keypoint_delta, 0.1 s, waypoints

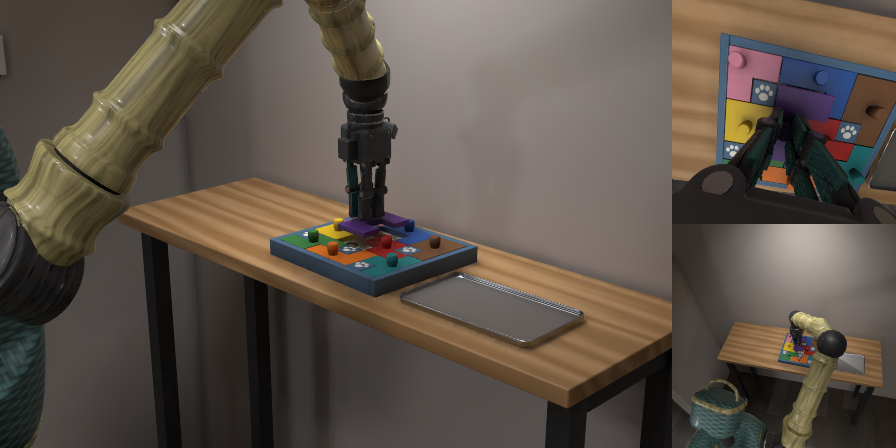R 46 515 1672, 1 100 0, 57 0 -82, 15. Base. Camera 597, 0 31 95, 100 1 0

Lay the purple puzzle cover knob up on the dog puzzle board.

R499520500502499496497499504 B500500500
